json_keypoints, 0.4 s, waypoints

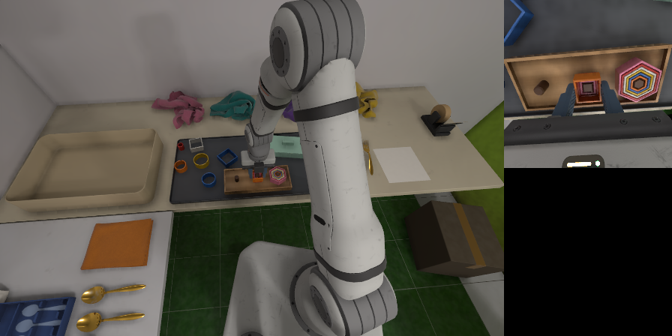R 435 221 854, 0 0 -100, 26 -97 0, 38. Camera -7 162 1559, 55 10 -83, 18 -98 0
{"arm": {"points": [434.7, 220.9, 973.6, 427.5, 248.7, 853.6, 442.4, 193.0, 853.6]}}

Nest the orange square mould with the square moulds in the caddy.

{"arm": {"points": [435.0, 221.1, 963.3, 429.1, 243.9, 843.3, 441.4, 198.2, 843.3]}}
